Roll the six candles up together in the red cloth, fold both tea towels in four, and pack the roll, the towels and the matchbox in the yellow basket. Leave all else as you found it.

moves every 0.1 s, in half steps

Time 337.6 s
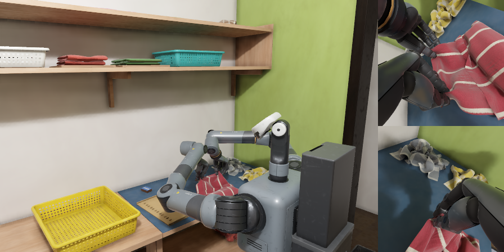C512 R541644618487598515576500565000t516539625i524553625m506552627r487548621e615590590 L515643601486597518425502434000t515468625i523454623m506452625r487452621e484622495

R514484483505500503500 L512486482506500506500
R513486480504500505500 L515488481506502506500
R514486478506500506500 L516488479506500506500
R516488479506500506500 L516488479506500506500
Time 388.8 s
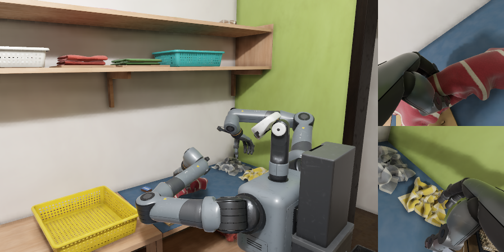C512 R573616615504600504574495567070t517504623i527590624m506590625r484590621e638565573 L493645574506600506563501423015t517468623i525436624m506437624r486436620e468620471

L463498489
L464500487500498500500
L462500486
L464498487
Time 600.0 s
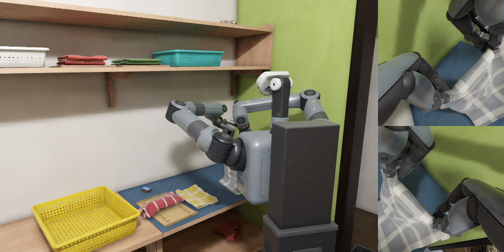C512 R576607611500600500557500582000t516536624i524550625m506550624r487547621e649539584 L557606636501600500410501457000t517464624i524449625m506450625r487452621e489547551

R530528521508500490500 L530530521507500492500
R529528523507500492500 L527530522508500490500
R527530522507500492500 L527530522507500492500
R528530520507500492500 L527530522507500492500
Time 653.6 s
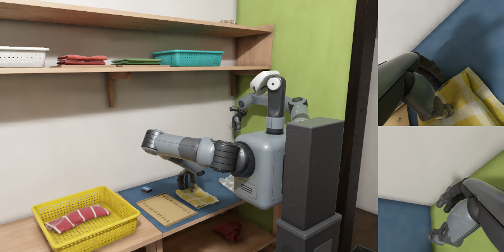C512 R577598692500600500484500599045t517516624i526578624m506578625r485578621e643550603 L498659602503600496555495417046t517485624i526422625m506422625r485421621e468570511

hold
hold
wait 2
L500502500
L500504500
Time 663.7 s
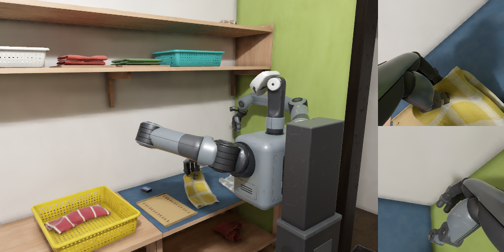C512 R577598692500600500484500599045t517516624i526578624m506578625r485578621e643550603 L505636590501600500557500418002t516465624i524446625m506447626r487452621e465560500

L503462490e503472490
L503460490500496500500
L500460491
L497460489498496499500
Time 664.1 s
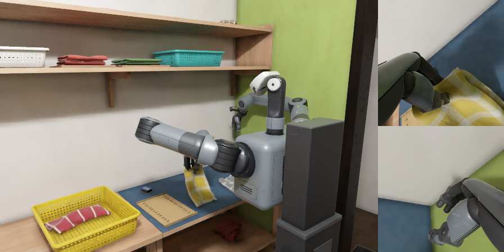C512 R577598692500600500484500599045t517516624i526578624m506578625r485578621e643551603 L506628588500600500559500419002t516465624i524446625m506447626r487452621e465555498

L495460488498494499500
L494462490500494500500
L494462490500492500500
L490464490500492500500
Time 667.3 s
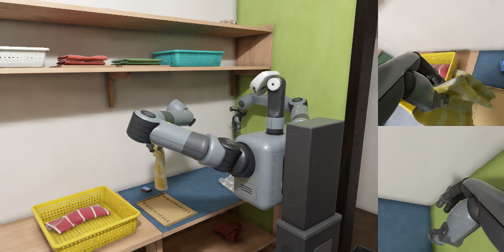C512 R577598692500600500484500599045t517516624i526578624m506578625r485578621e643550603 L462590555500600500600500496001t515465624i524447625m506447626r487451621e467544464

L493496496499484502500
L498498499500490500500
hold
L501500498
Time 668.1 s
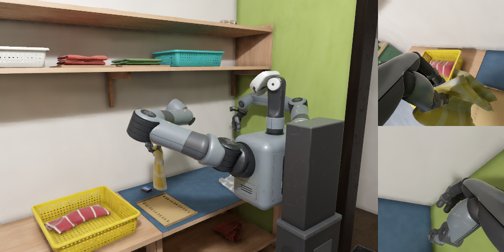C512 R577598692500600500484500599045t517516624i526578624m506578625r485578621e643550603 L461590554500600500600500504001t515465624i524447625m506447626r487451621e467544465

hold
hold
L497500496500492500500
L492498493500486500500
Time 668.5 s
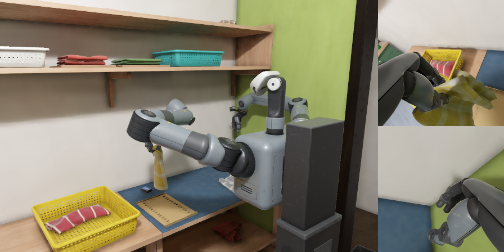C512 R577598692500600500484500599045t517516624i526578624m506578625r485578621e643550603 L461590554500600500600500506001t515465624i524447625m506447626r487451621e467544465

L487498491500484500500e504492502
L483498486500482500500
L479496479500482500500
L475496475500482500500
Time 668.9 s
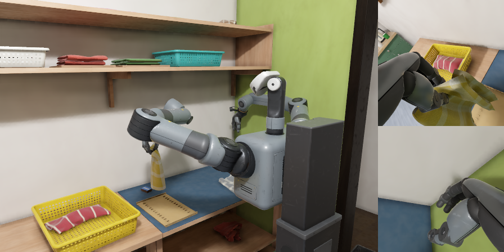C512 R577598692500600500484500599045t517516624i526578624m506578625r485578621e643550603 L458590551500600500598500517001t514465624i524447625m506447626r487451621e467543465

L470496472500482500500
L466496470499484502500
L464496466499484502500
L463494464500484500500
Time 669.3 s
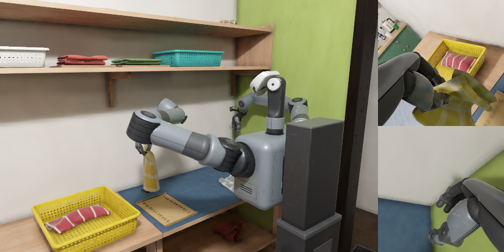C512 R577598692500600500484500599045t517516624i526578624m506578625r485578621e643550603 L450589544500600500595500532001t514465624i524447625m506447626r487451621e467545461

L459494462500484500500
L457494462500484500500
L457494462500484500500
L459494462499484502500
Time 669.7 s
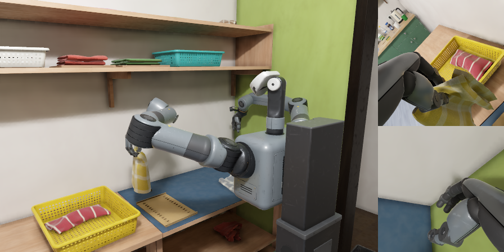C512 R577598692500600500484500599045t517516624i526578624m506578625r485578621e643550603 L441587536500600500590500543001t514465624i524447625m506447626r487451621e468547455

L459494462499486502500
L461494463500488500500
L463494464500488500500
L463496464500488500500
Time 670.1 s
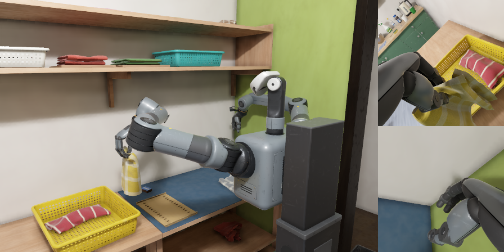C512 R577598692500600500484500599045t517516624i526578624m506578625r485578621e643550603 L433586529500600500586500551001t514465624i524447625m506447626r487451621e469548451

L464496466499488502500
L466496470499490502500
L470496472500492500500
L472496473500492500500
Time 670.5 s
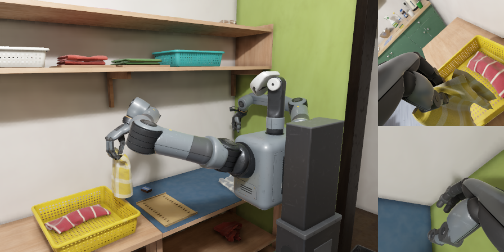C512 R577598692500600500484500599045t517516624i526578624m506578625r485578621e643550603 L424585521500600500581500558001t514465624i524447625m506447626r487451621e470549448

L473498474500492500500
L477500476500492500500
L479502477500494500500
L481502480499496502500
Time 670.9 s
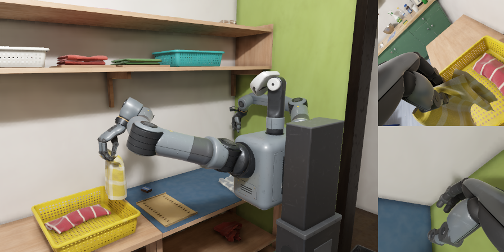C512 R577598692500600500484500599045t517516624i526578624m506578625r485578621e643550603 L419585515500600500578500562001t514465624i524447625m506447626r487451621e471550446

L483504481499496502500
L484506484500496500500
L487510486500496500500
L490512490500496500500
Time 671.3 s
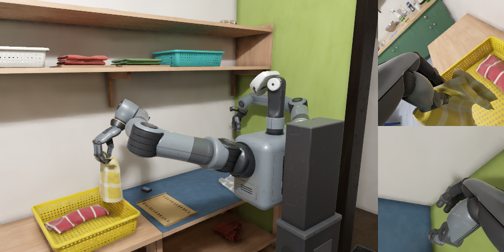C512 R577598692500600500484500599045t517516624i526578624m506578625r485578621e643550603 L415587512500600499576500565001t514465624i524447625m506447626r487451621e471551445

L491512491
L493514492500498500500
L496518495500498500500
L497522496500498500500
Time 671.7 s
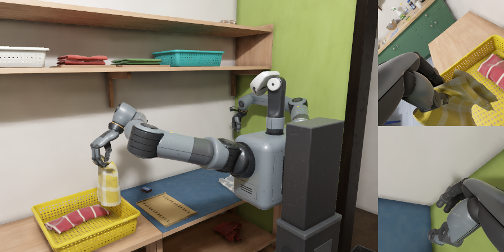C512 R577598692500600500484500599045t517516624i526578624m506578625r485578621e643550603 L414590510500600499575500566001t514465624i524447625m506447626r487451621e471551444

L499524497
L502524501
L504526502
L505528503
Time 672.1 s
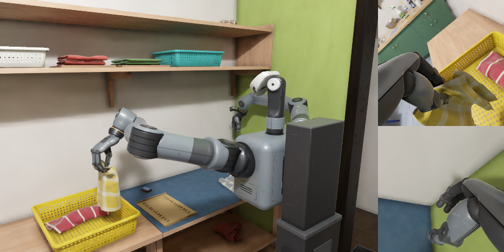C512 R577598692500600500484500599045t517516624i526578624m506578625r485578621e643550603 L414595510500600499575500566001t514465624i524447625m506447626r487451621e471552444

L504528505
L506528506
L508530507
L508528507
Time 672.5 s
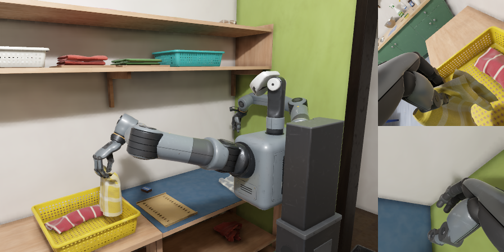C512 R577598692500600500484500599045t517516624i526578624m506578625r485578621e643550603 L415602511500600499575500567001t514465624i524447625m506447626r487451621e471552444

L508528507
L508526507
L508526507
L508524507
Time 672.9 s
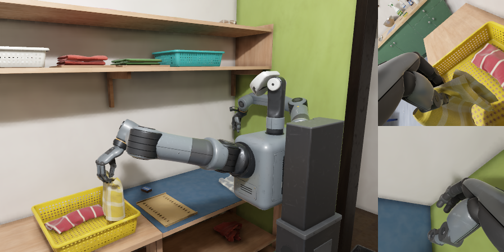C512 R577598692500600500484500599045t517516624i526578624m506578625r485578621e643550603 L417609513500600499575500567001t514465624i524447625m506447626r487451621e470553445

L508522507
L508520507
L506518506
L506516506e499494506
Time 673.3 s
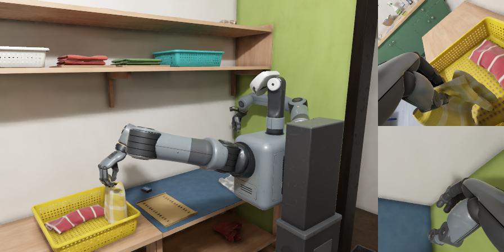C512 R577598692500600500484500599045t517516624i526578624m506578625r485578621e643550603 L418613514500600499575501567001t514465624i524447625m506447626r487451621e469553446

L506512506
L504508505
L504508500
L502504501
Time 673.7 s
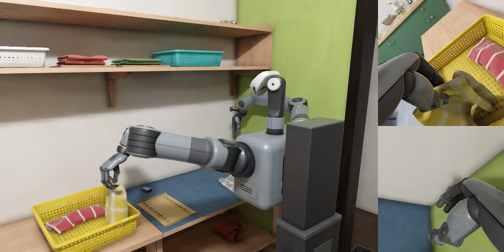C512 R577598692500600500484500599045t517516624i526578624m506578625r485578621e643550603 L419616515500600499575501566001t514465624i524447625m506447626r487451621e469553447

L500502500
hold
hold
hold
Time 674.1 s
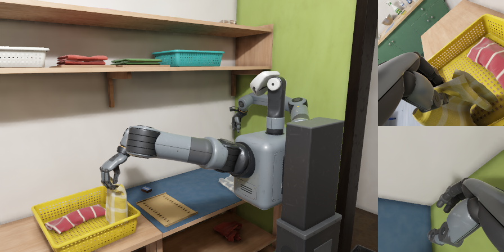C512 R577598692500600500484500599045t517516624i526578624m506578625r485578621e643550603 L419616515500600499575500567001t514465624i524447625m506447626r487451621e469553447

hold
hold
hold
L499502497
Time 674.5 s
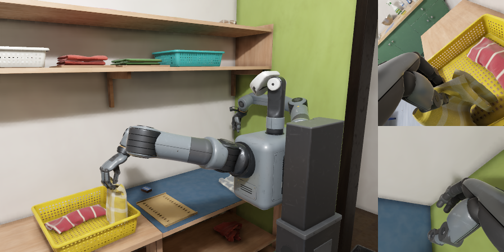C512 R577598692500600500484500599045t517516624i526578624m506578625r485578621e643550603 L419616515500600499575500567001t514465624i524447625m506447626r487451621e469553447

L499506497
L497510496
L496512495
L494512494
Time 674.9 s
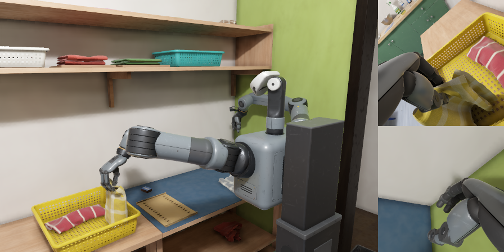C512 R577598692500600500484500599045t517516624i526578624m506578625r485578621e643550603 L418618515500600499575500567001t514465624i524447625m506447626r487451621e469553447

L494514494
L493516492
L491518491
L490516490
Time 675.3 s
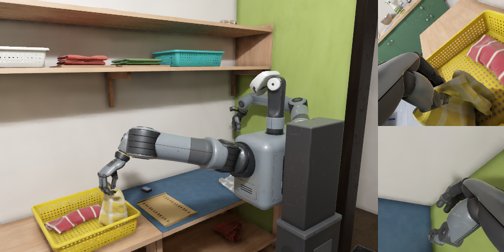C512 R577598692500600500484500599045t517516624i526578624m506578625r485578621e643550603 L417622513500600499575501567001t514465624i524447625m506447626r487451621e469554447

L490516490
L489516487
L487516486
L487514486
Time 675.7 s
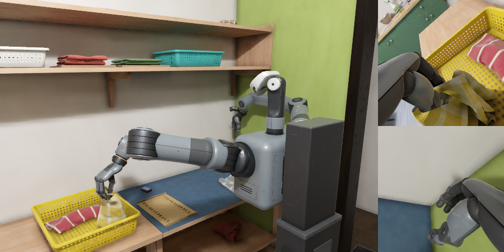C512 R577598692500600500484500599045t517516624i526578624m506578625r485578621e643550603 L414625510500600499575501567001t514465624i524447625m506447626r487451621e469554446

L485516485
L485516485
L484514484
L484514484
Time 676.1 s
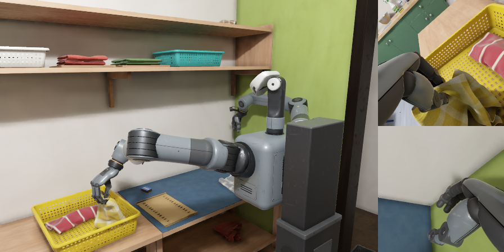C512 R577598692500600500484500599045t517516624i526578624m506578625r485578621e643550603 L411628508500600499575501567001t514465624i524447625m506447626r487451621e469555445

L484516484
L484516484
L484514484
L484514484
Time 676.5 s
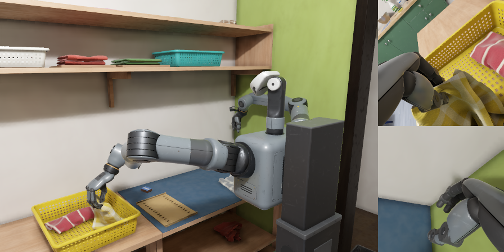C512 R577598692500600500484500599045t517516624i526578624m506578625r485578621e643550603 L407632504500600499575501567001t514465624i524447625m506447626r487451621e469556445

L483516481
L483518481
L484518484
L485518485
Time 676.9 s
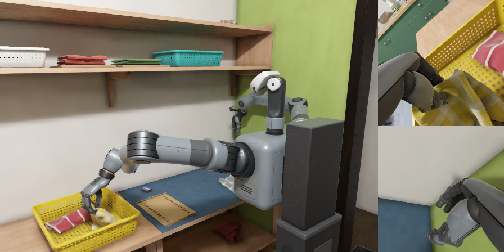C512 R577598692500600500484500599045t517516624i526578624m506578625r485578621e643550603 L404635500500600499575501567001t514465624i524447625m506447626r487451621e469556445

L485518485
L485518485
L484518484
L485518485
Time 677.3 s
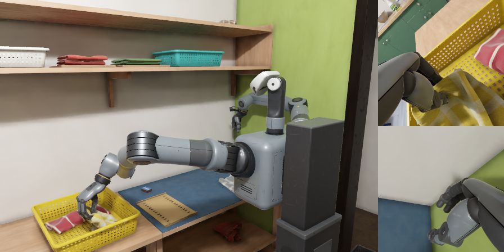C512 R577598692500600500484500599045t517516624i526578624m506578625r485578621e643550603 L400640496500600499575501567001t514465624i524447625m506447626r487451621e469557445

L485520485
L485522485
L487522486
L487520486
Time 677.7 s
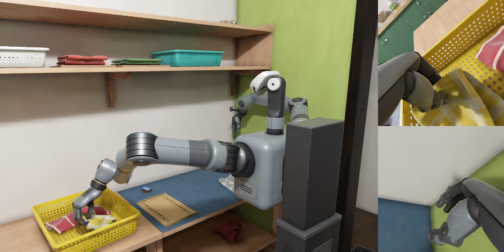C512 R577598692500600500484500599045t517516624i526578624m506578625r485578621e643550603 L396645493500600499575501567001t514465624i524447625m506447626r487451621e468558446

L487520486
L486522488
L488522489
L488522489
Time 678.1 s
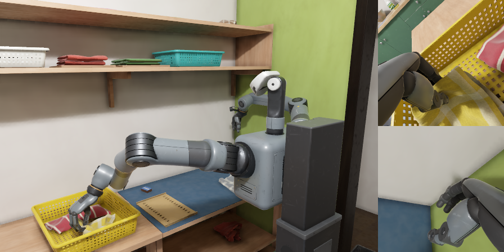C512 R577598692500600500484500599045t517516624i526578624m506578625r485578621e643550603 L393650491500600499575501567001t514465624i524447625m506447626r487451621e467559447

L489520487
L490518490
L491518491
L492516493
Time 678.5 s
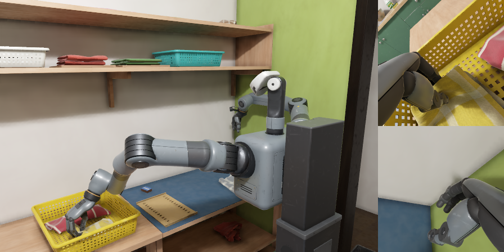C512 R577598692500600500484500599045t517516624i526578624m506578625r485578621e643550603 L391653489500600499575501567001t514465624i524447625m506447626r487451621e466561449

L492512493e497498510
L494510494
L497506496
L500506496
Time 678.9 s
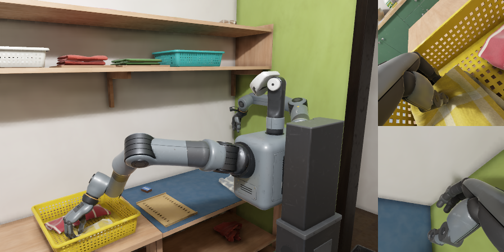C512 R577598692500600500484500599045t517516624i526578624m506578625r485578621e643550603 L390656488500600499575501567001t514465624i524447625m506447626r487451621e466561450

hold
hold
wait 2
L498498499501500498500t505479492i499511495m500507496r500499500
L496500498t504492497i500500499m500497498r499491501
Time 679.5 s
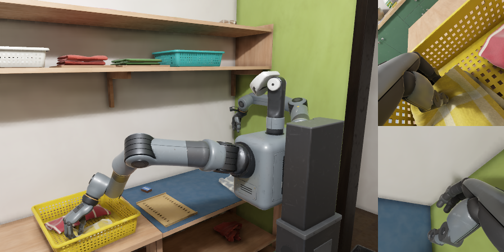C512 R577598692500600500484500599045t517516624i526578624m506578625r485578621e643550603 L390657487500600500575500567001t514465624i524447625m506447626r487451621e466561450

L496500498t503510500i501484501m500485500r498482501
L497500496t502519500i502480500m500481499r498474499
Lt501522500i502481499m500485499r498479499
L497500496t500512500i501488499m500488499r499489499
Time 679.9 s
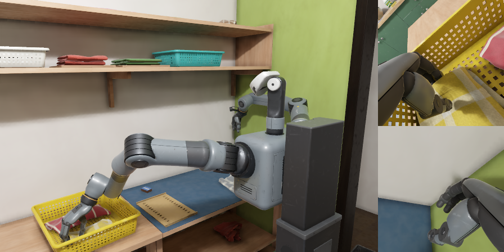C512 R577598692500600500484500599045t517516624i526578624m506578625r485578621e643550603 L389657487500600500575500567029t517476624i526431625m506431625r485429622e466561450

Lm500494500
L496500498
L496498498
L497498496
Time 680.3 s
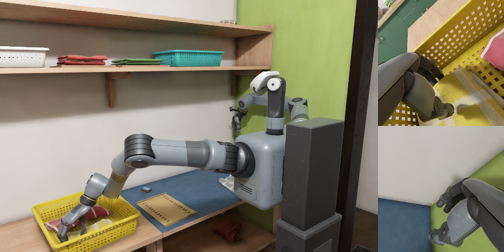C512 R577598692500600500484500599045t517516624i526578624m506578625r485578621e643550603 L388657486500600500575500567045t517484623i526423624m506423624r485423621e465561450

L497500496
L497500496
L496500498
L496500498
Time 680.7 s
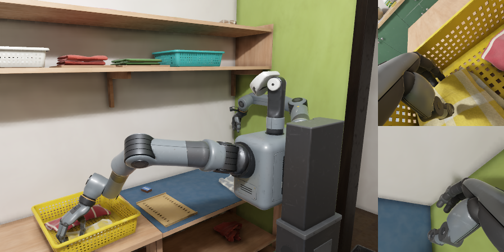C512 R577598692500600500484500599045t517516624i526578624m506578625r485578621e643550603 L388657485500600500575500567045t517484624i526423624m506423625r485423621e465561450

L497500496
hold
hold
hold
L500494500
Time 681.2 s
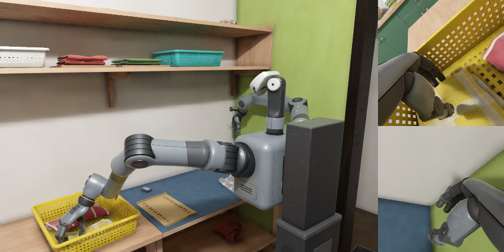C512 R577598692500600500484500599045t517516624i526578624m506578625r485578621e643550603 L387657485500600500575500567045t517484624i526423624m506423625r485423621e465561450

L500488500
L501482503
L502478501
L502474501
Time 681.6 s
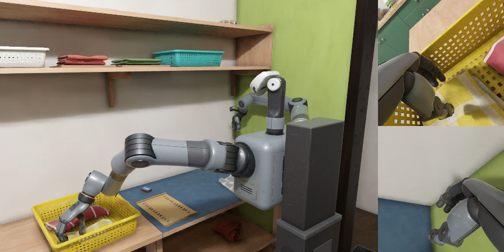C512 R577598692500600500484500599045t517516624i526578624m506578625r485578621e643550603 L387653485500600500575500567045t517484624i526423624m506423625r485423621e466560449

L502474501
L501476503
L501476503
L502474501
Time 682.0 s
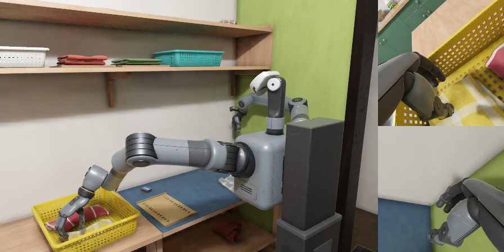C512 R577598692500600500484500599045t517516624i526578624m506578625r485578621e643550603 L388648486500600500575500567045t517484624i526423624m506423625r485423621e467559447

L502476501
L502480501
L500486500
hold
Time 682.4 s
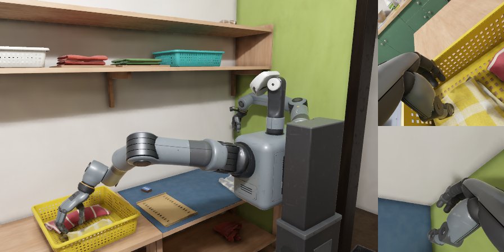C512 R577598692500600500484500599045t517516624i526578624m506578625r485578621e643550603 L388643486500600500575500567045t517484624i526423624m506423625r485423621e468558445

L500498500
hold
hold
L502496501500502500500
L504490502500504500500
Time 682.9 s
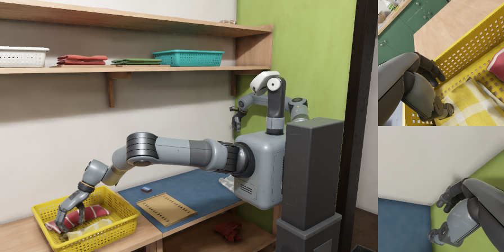C512 R577598692500600500484500599045t517516624i526578624m506578625r485578621e643550603 L388642486500600500575500566045t517484624i526423624m506423625r485423621e469558445

L504482505500504500500
L507476508500504500500
L509470512500504500500
L515466515500506500500
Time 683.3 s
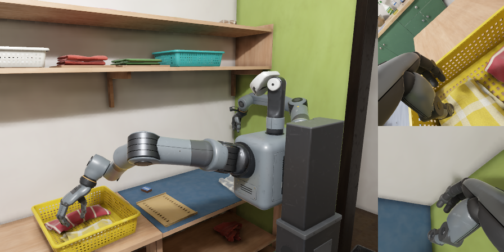C512 R577598692500600500484500599045t517516624i526578624m506578625r485578621e643550603 L390637488500600500577500563045t517484624i526423624m506423625r485423621e470557443

L519462520500506500500
L521462523500506500500
L525462530500510500500
L529464534500512500500
